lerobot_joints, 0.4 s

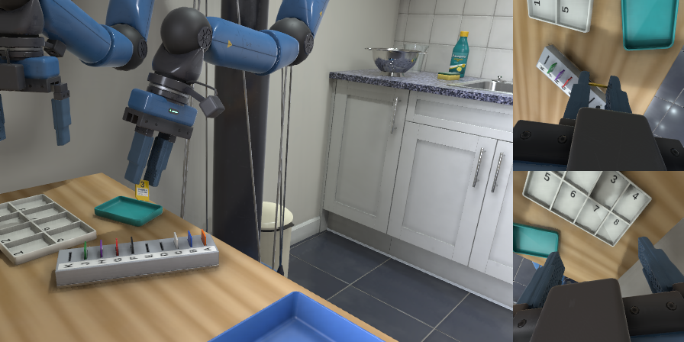R joints 13 18 97 0 -115 -13, 521 -317 142, 0 0 -100, 0 -100 0, 94. L joints -33 28 71 5 -79 -101, 574 -125 101, 24 -26 -94, -68 64 -35, 23. Torso joints 733. Camera 1199 40 332, -95 1 -32, 0 100 5
{"right_j1.pos": 12.9, "right_j2.pos": 18.3, "right_j3.pos": 96.8, "right_j4.pos": 0.0, "right_j5.pos": -115.1, "right_j6.pos": -12.9, "right_grip.pos": 100, "left_j1.pos": -32.6, "left_j2.pos": 28.1, "left_j3.pos": 71.3, "left_j4.pos": 5.4, "left_j5.pos": -79.4, "left_j6.pos": -101.1, "left_grip.pos": 25, "t1.pos": 733.4}

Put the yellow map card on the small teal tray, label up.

{"right_j1.pos": 12.9, "right_j2.pos": 18.3, "right_j3.pos": 96.8, "right_j4.pos": 0.0, "right_j5.pos": -115.1, "right_j6.pos": -12.9, "right_grip.pos": 100, "left_j1.pos": -36.9, "left_j2.pos": 24.9, "left_j3.pos": 75.4, "left_j4.pos": 0.4, "left_j5.pos": -78.7, "left_j6.pos": -112.1, "left_grip.pos": 19, "t1.pos": 733.4}
